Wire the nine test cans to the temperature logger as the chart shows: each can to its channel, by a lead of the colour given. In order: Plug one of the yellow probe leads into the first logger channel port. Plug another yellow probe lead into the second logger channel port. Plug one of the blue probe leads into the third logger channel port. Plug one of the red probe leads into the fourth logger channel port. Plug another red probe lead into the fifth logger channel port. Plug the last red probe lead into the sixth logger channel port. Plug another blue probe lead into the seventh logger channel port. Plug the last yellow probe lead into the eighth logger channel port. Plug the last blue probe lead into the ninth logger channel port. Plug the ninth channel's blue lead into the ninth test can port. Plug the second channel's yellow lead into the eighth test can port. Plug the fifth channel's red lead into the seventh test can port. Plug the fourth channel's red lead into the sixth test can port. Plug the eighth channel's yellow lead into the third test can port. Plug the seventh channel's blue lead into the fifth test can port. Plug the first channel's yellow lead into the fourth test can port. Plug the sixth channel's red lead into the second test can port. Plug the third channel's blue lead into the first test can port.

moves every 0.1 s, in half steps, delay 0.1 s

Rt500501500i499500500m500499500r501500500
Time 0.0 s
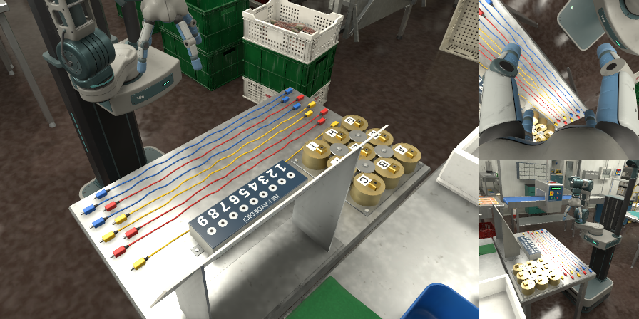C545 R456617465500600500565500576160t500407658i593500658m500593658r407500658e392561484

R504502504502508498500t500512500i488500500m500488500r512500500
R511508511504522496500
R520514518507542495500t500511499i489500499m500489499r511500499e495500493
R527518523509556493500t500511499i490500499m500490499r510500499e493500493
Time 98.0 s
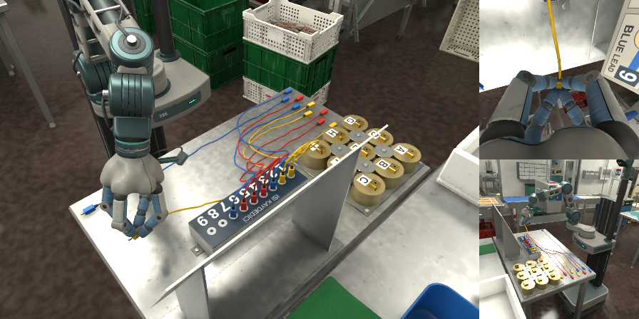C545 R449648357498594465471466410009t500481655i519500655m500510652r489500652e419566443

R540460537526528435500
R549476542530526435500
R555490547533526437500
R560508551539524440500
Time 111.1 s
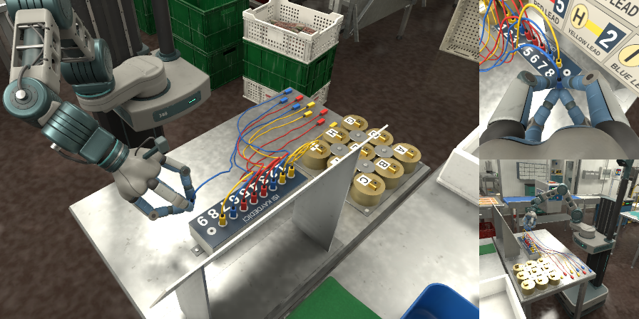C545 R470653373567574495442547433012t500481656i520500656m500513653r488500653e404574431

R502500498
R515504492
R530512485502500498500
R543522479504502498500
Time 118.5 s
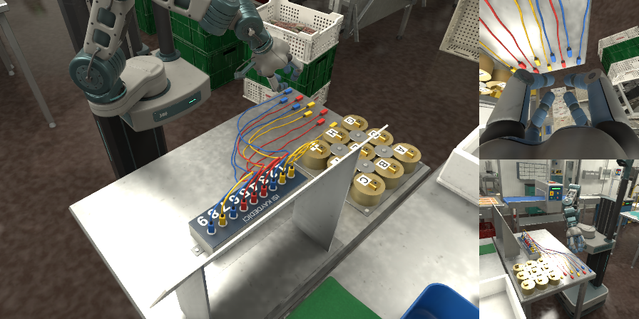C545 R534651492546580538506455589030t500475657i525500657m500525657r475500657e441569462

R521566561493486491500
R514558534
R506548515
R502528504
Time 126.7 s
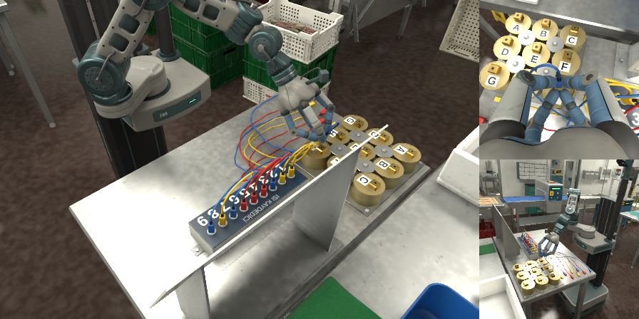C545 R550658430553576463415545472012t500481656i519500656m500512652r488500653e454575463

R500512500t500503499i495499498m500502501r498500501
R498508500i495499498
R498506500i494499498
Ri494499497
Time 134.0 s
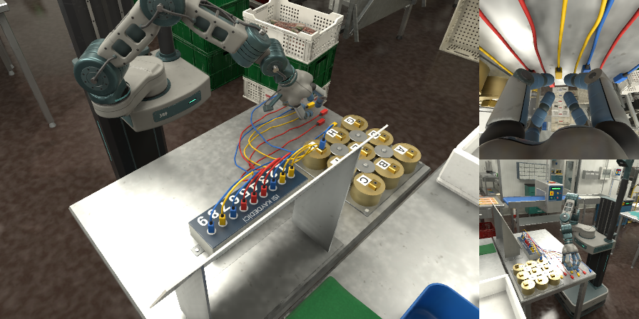C545 R552673482551580531512457590031t500475658i525500657m500525657r476500657e460582460

R500516500
R498510500t500506500i495500500m500494500r505500500
R498508500t500512500i489500500m500488500r511500500
R500508500500500502500i490500501r511500500
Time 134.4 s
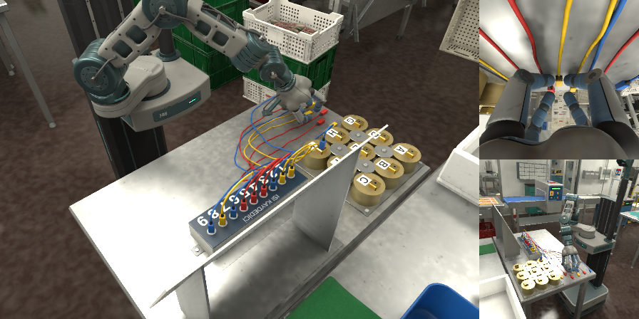C545 R552676482552580531512457590024t500479657i522500657m500522658r478500657e460583459

Rt500501499i498500499m500497498r502500498
Rt500505494i490500493m500493494r507500494
Rt500511492i482500488m500487490r513500490
Rt500512492i481500488m500486490r515500490
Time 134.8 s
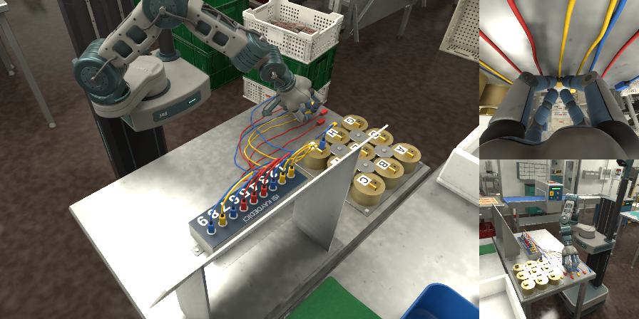C545 R552676482551580531512458590012t500481656i519500656m500513654r487500654e461583459

Rt500511494i483500490m500490493r510500493
Rm500491495r509500495
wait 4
R500500500
R500496500
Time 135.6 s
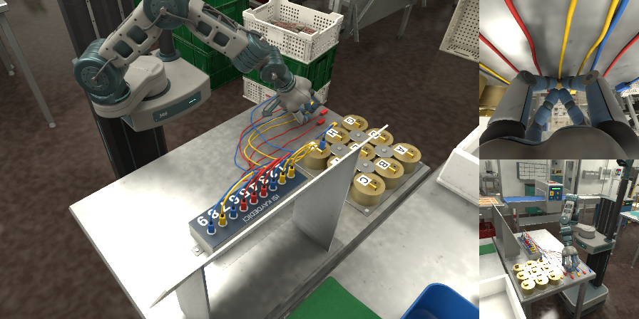C545 R552677482551580531512458590008t500482655i518500655m500510652r490500652e461583459

R500488500t500509496i486500493m500494497r506500497
R500476500t500504498i493500496m500501500r499500500
R500458500t500503499i495500498m500503501r497500501
R500444500502504502500r498500501
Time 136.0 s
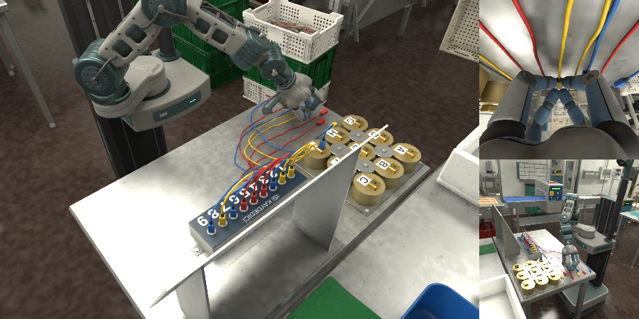C545 R552672482551580531512458590011t500481656i520500656m500512653r488500653e459581460

R502438498513530510500
R503442494524560517500i493500497
R501446492534582522500t500505498i491500496m500497499r503500499
R497446492540594523500t500507497i488500494m500495497r505500497
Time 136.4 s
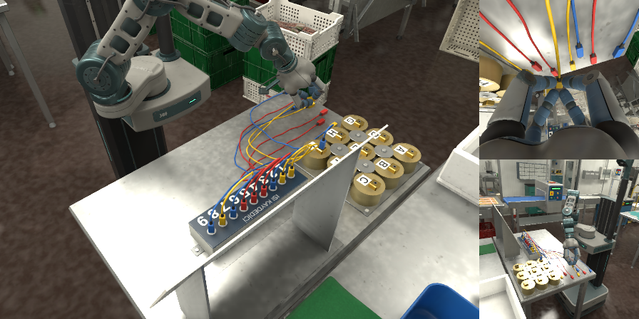C545 R552659480553581524548448571012t500481656i520500656m500513653r487500653e453575462

R495448491542598519500t500508496i486500493m500493496r507500496e467482520
R491450489545598515500t500509495i484500492m500492495r508500495
R489452489545598513500t500511495i483500491m500491495r509500495
R489456489545598509500t500511495i482500490m500491495r509500495
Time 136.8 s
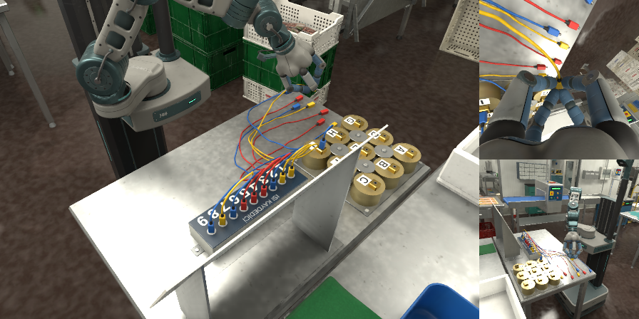C545 R551648478556582511583444503009t500482656i519500656m500510652r490500652e447571465

R487458490544600505500
R485458488544600503500
R490462485546598499500
R494470479547598495500e486502515
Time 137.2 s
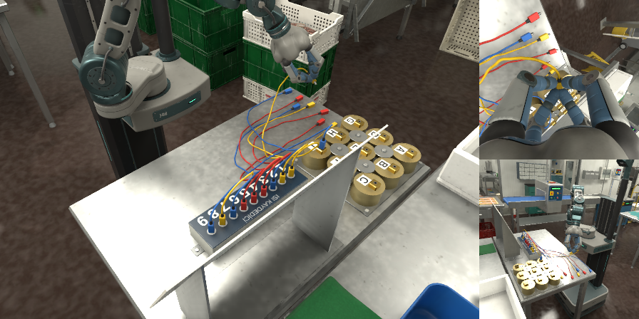C545 R548640475557582497559457431008t500482656i519500655m500510652r490500652e442568468

R499476474545598491500e495500511
R501484472546598487500e505498507
R512496469546598483500
R516504470545596479500
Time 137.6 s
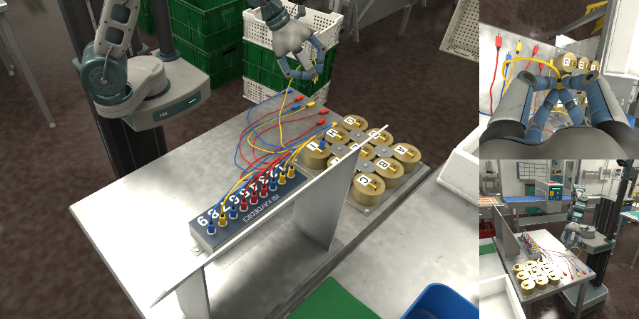C545 R549637468557581484492486401008t500482656i519500655m500510652r490500652e443568470

R518510470545596477500
R522516470545594473500
R528520469544594469500
R530524471542590467500
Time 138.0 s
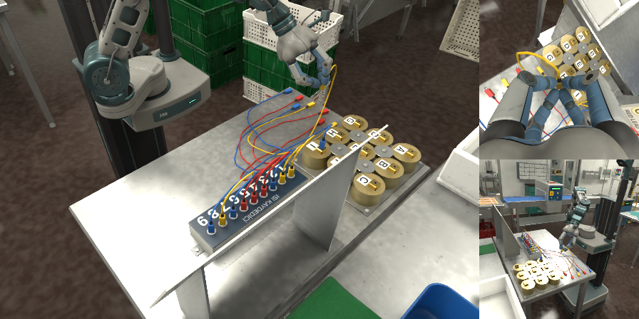C545 R553639461556577470432523431008t500482656i519500655m500510652r490500652e449572472

R532530471536576470500
R530536471527556475500
R519540476514530485500
R510538485
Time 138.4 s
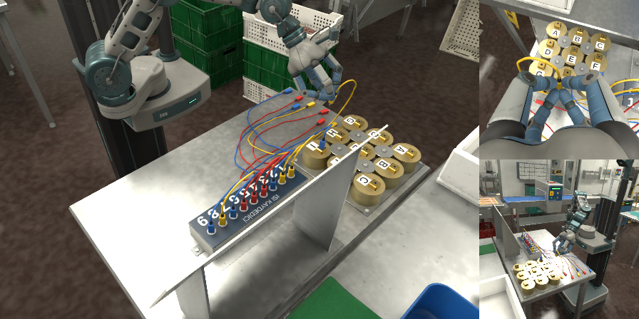C545 R559647455555575462417547471008t500482656i519500655m500510652r490500652e457577474

R503526492t500508496i485500492m500494497r506500497
Rt500504498i492500496m500501500r499500500
R500500500t500502499i494500497m500503501r497500501
Rm500502501
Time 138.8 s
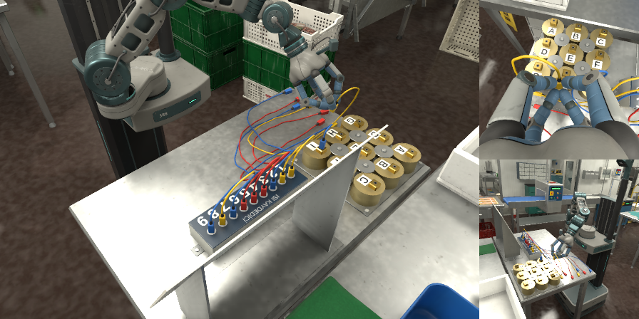C545 R559650454555574462417547471011t500481656i520500656m500512652r488500653e458579474

R502500498
R510506487
R517512474
R525520461502500498500
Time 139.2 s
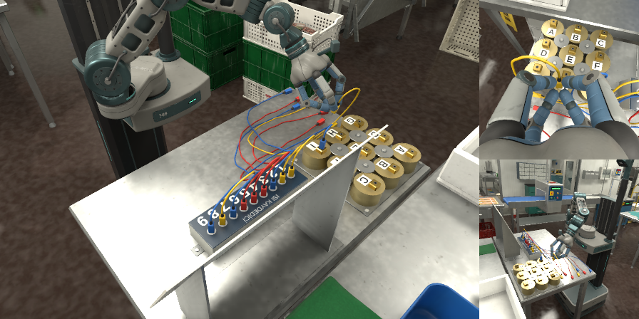C545 R561651452555574462417547471013t500481656i520500656m500513653r487500653e460580473

R529526455
R523532462t500504498i492500496m500498499r502500499
R515532476t500506497i490500495m500496498r504500498
R507524489t500504499i492500497m500499500r502500500
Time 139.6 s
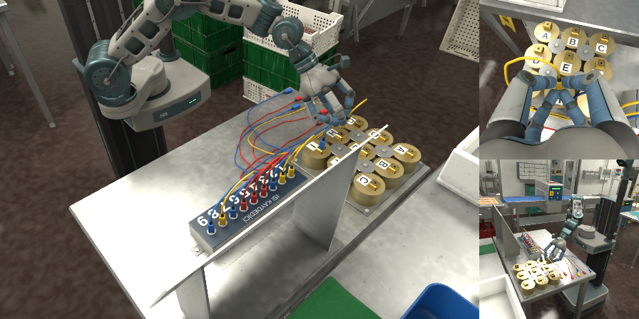C545 R566657444555574463417547471011t500481656i519500655m500512653r488500653e465583469

R502516496i494500498r500500501
R500510500
R498508500t500505498i492500497r501500500
R498508500t500506497i491500496m500498499r503500499
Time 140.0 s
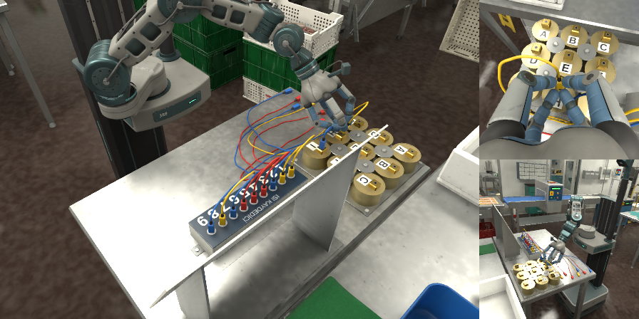C545 R567660444556574463417548471012t500481656i520500656m500512653r487500654e465584469

R498506500502500502500
R496504502507500509500t500507497i489500495m500495498r504500498
R494504503512500516500t500508497i486500494m500494497r506500497
R496504502514500522500t500510496i484500493m500492496r508500496
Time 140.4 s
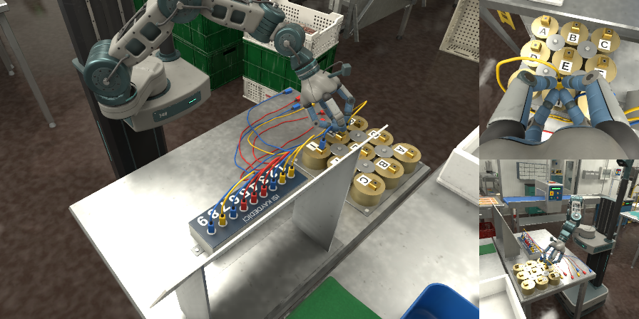C545 R566660444552578466415545473009t500482656i519500656m500511653r489500653e466584468

R496504504515498524500t500511494i482500491m500490494r510500494
R498506502517498526500t500513493i480500489m500488493r511500493
R498506500515500524500
R500504500510500515500m500489494
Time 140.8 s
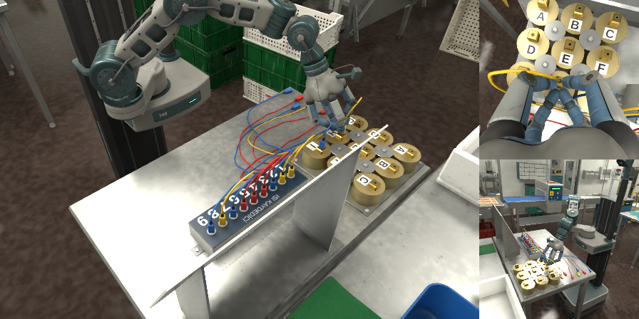C545 R565660445538589475408533477007t500484655i519500656m500509652r490500652e471584464

hold
hold
hold
R500510500502500502500t500518491i470500482m500481487r519500487
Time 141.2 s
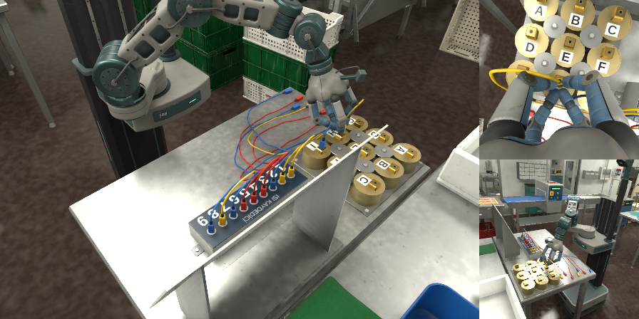C545 R565660445536590476408532478007t500483655i520500656m500509652r490500652e472584464

R500514500504500500500t500521488i466500478m500477483r523500483
R498518500i466500477m500477483r524500483
R498522502m500477483
R498524502
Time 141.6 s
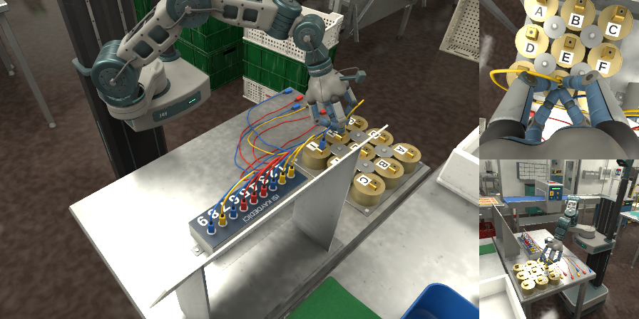C545 R565661444538590477408533478005t500485655i519500656m500508652r491500652e472584463

R498524500
R500518500
R500518500
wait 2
R500512500t500518490i469500480m500480486r520500486
R500508500t500507496i482500490m500494495r507500495
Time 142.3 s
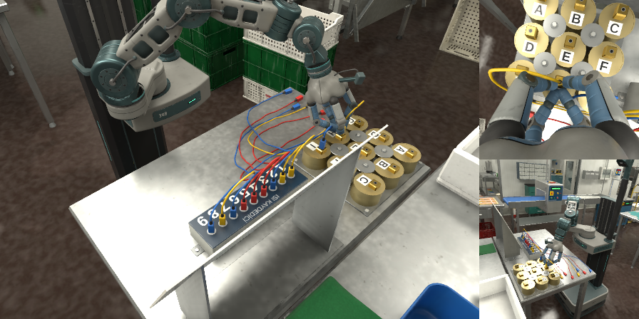C545 R565662445538590477408533478005t500485655i519500656m500508652r491500652e472585463

R500506500t500495501i499500499m500510503r490500503
Rt500491502i505500501m500516505r484500505
Rt500490503i506500501
R502502500t500492502i505500501
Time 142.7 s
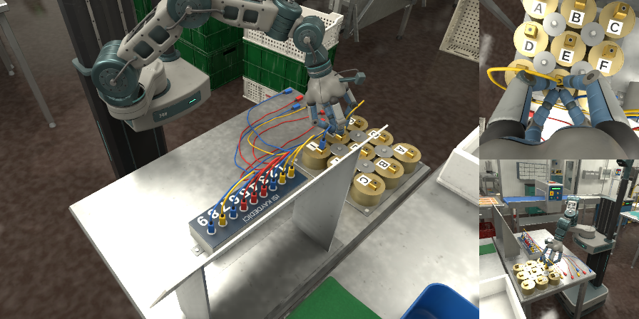C545 R565662444537590478408532478022t500478656i523500657m500519655r481500655e472585463

Rt500497501i502500501
R500496500t500501500
R500496500
R500494500i499500500
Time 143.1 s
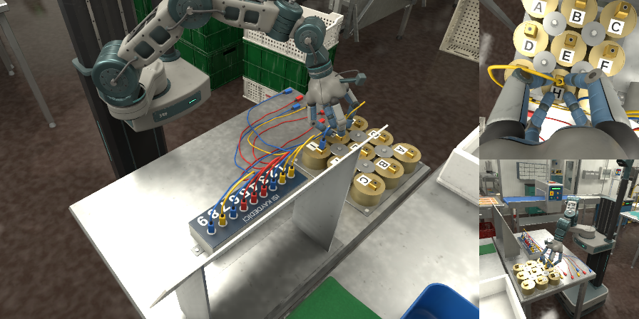C545 R565662445536591478408532478031t500474658i526500658m500524657r475500657e473585463

R498484500
R498472500
R500458502
R500448504498492502500
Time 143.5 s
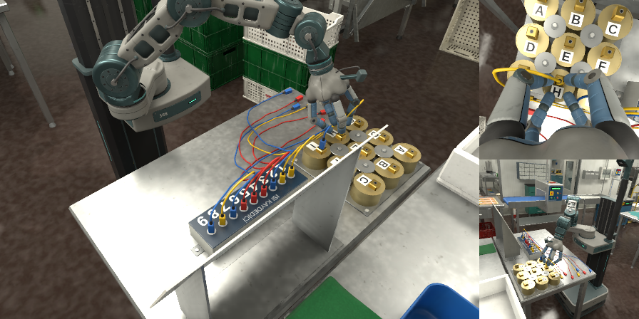C545 R565658445536591478408532478030t500475657i525500658m500524657r475500657e471583463

R496450504491466507500
R492456501482436512500
R490462503478416514500
R491464507477406511500
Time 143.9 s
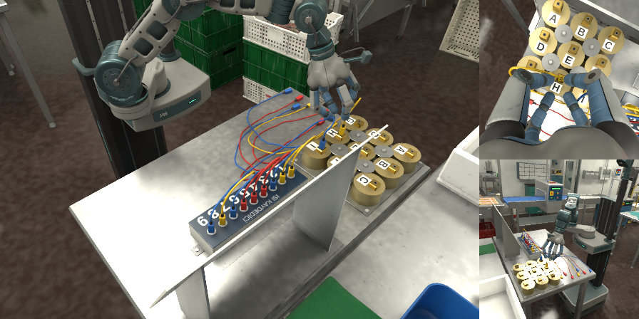C545 R564648445538591482418523447030t500475657i525500658m500525657r475500657e468578461

R493468511475402509500
R494472515473400509500e484494486
R498478518471400505500e487500486
R497486522471400503500e489502489
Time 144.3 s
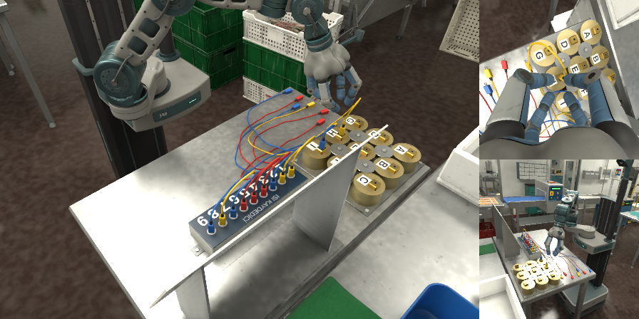C545 R563641449540591493473504404031t500475657i525500658m500525657r475500657e464576459

R499492524472400499500
R501496526472402497500
R503502527470402495500
R503506529471402491500
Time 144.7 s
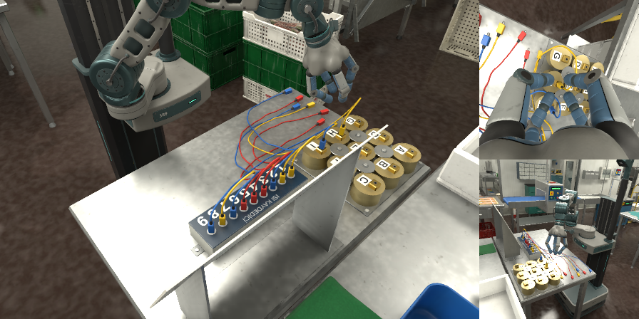C545 R563640454543590503544483412031t500475657i525500658m500525657r475500657e463576457

R504512531469402488500
R504514531470402484500e503514490
R504520531468404482500e505520491
R503522529468404480500e505520491
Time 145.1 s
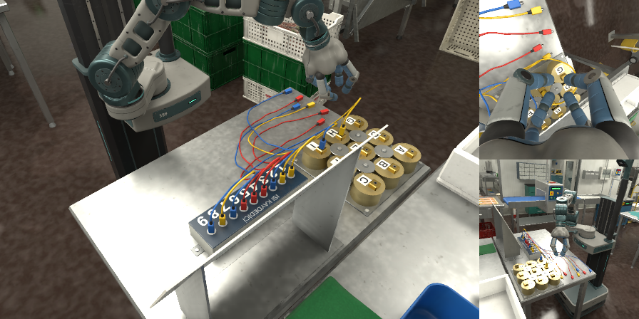C545 R564642461545588515587461468031t500475657i525500658m500525657r475500657e464579455

R500524530468406478500e505516491
R501530528469406474500
R499532526467406470500
R495534524465408468500
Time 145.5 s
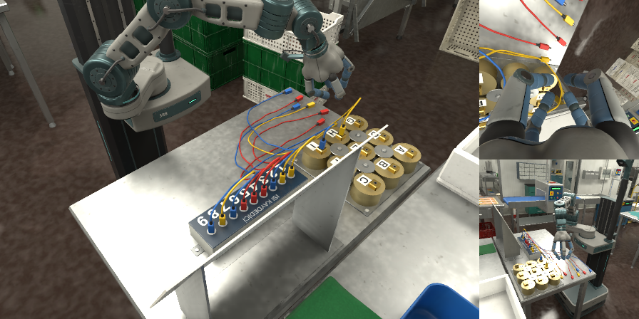C545 R564648467546585525576448539031t500475657i525500658m500525657r475500657e464582454

R493538521466410466500
R494542519468412466500
R494544513471424468500
R495544509479442473500e503540492
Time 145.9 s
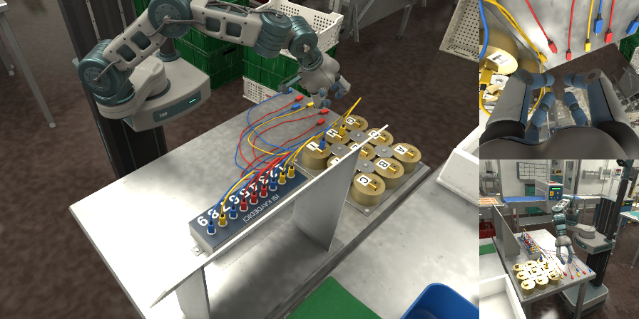C545 R563656472546581535521451585031t500475657i525500658m500525657r475500657e465587452

R495544507488466484500
R496542504
R500526500
hold
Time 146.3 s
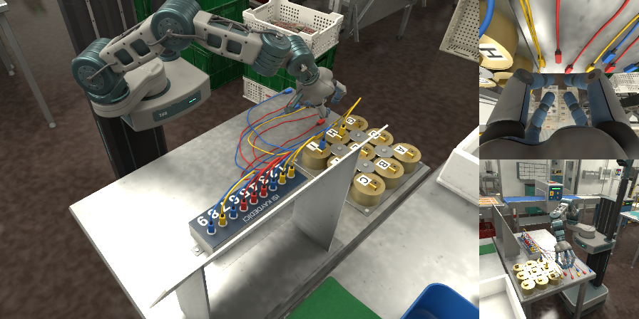C545 R562665473546580539498457590031t500475657i525500658m500525657r475500657e466593452

hold
hold
R498516500500500500500
R496534498500498500500
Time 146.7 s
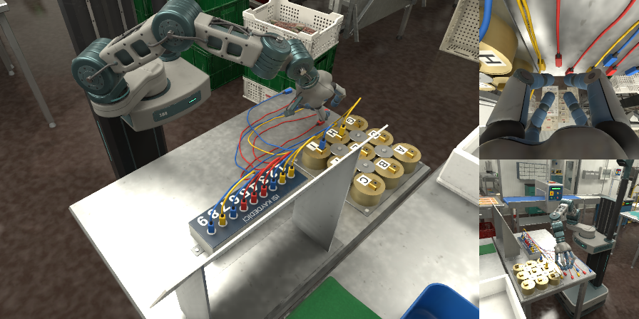C545 R562665473546580539498457590031t500475657i525500658m500525657r475500657e466593451

R496542496
R496538496
R496530498
R496524498
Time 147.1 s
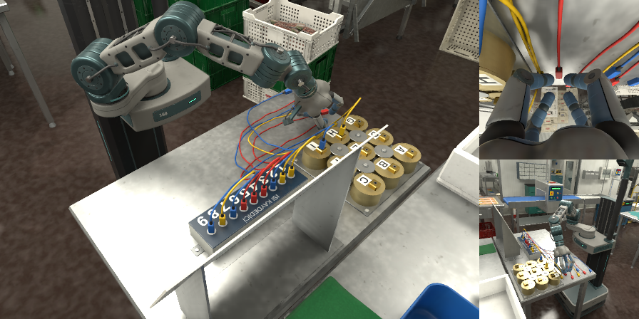C545 R561673472546580539497457590031t500475657i525500658m500525657r475500657e467596451

R498516498
R498508500t500506500i494500500m500495500r505500500
R498508500t500511500i489500500m500489500r511500500
R500508500m500489500r511500500
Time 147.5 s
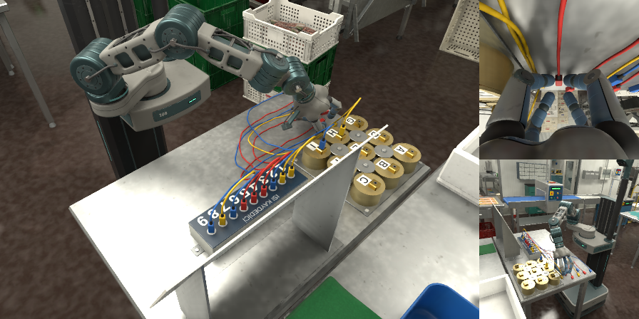C545 R561676472546580539497457590024t500479657i521500657m500523657r477500657e467597451

Rt500501499i497500498m500498499r502500499
Rt500506494i489500492m500494494r506500494
Rt500511492i481500488m500487490r513500490
Rt500512493i480500488m500486490r515500490
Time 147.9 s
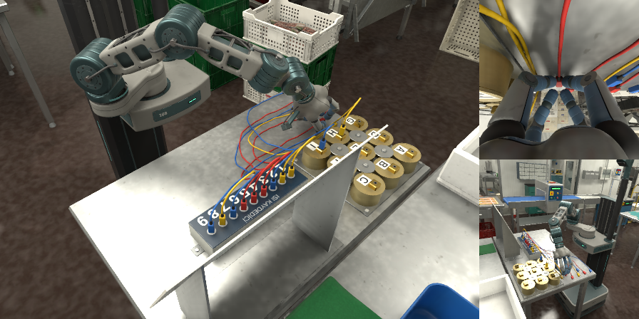C545 R561676472546580539497457590013t500481656i519500657m500513654r486500654e467597451

Rm500490494r510500494
R500504500m500492495
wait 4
R500500500
R500498500
R500488500t500509496i485500492m500495498r505500498
R500476500t500504498i491500496m500502501r498500501
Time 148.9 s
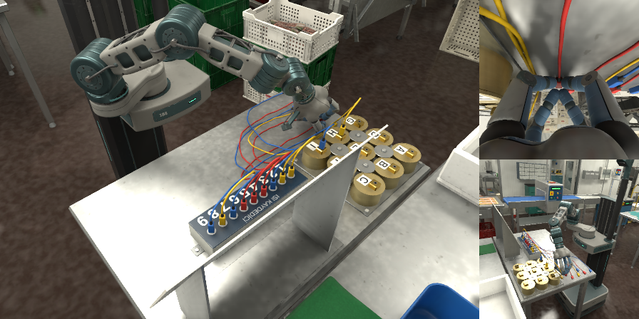C545 R561676472546580539497457590009t500482656i518500656m500510651r490500651e467597451

R500460500t500503499i494500497m500504502r497500502
R500448500502506502500i493500497m500503501
R500444500511530511500e483474510
R502448500520556522500t500505497i492500496m500499499r501500499
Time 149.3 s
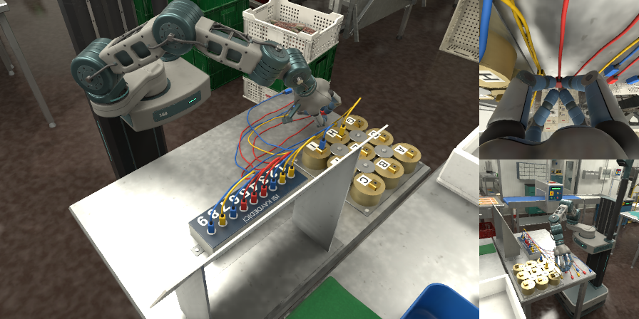C545 R561667472546580538502456590014t500480656i519500656m500513653r487500653e464592452

R502452498527578527500t500507497i489500495m500496498r503500498
R502454498531588528500t500508496i487500493m500494497r505500497
R496456498533592526500t500509496i485500492m500493497r506500496
R494458497536594522500t500510495i483500491m500492496r508500496
